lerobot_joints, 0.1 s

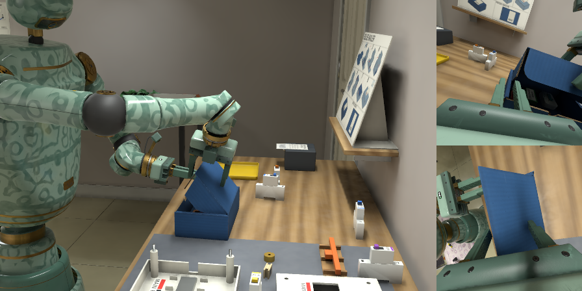R joints 96 13 -91 63 139 -97 -11, 552 -13 134, -23 32 -92, 97 1 -24, 77. L joints 31 28 -68 121 -19 -96 111, 493 110 95, 98 7 -17, 9 -99 7, 18. Torso joints 271. Base. Camera 782 -1204 533, -16 95 -25, 99 17 1
{"right_j1.pos": 96.0, "right_j2.pos": 12.9, "right_j3.pos": -91.0, "right_j4.pos": 63.3, "right_j5.pos": 138.9, "right_j6.pos": -96.6, "right_j7.pos": -10.9, "right_grip.pos": 70, "left_j1.pos": 30.5, "left_j2.pos": 28.5, "left_j3.pos": -67.8, "left_j4.pos": 121.1, "left_j5.pos": -18.9, "left_j6.pos": -96.1, "left_j7.pos": 110.6, "left_grip.pos": 16, "t1.pos": 271.3, "forward.pos": 0.0, "left.pos": 0.0, "turn_left.pos": 0.0}

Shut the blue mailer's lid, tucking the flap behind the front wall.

{"right_j1.pos": 96.7, "right_j2.pos": 15.4, "right_j3.pos": -93.1, "right_j4.pos": 69.8, "right_j5.pos": 133.0, "right_j6.pos": -89.6, "right_j7.pos": -11.1, "right_grip.pos": 60, "left_j1.pos": 29.5, "left_j2.pos": 33.9, "left_j3.pos": -67.5, "left_j4.pos": 126.3, "left_j5.pos": -16.3, "left_j6.pos": -95.4, "left_j7.pos": 110.6, "left_grip.pos": 16, "t1.pos": 271.2, "forward.pos": 0.0, "left.pos": 0.1, "turn_left.pos": 0.0}
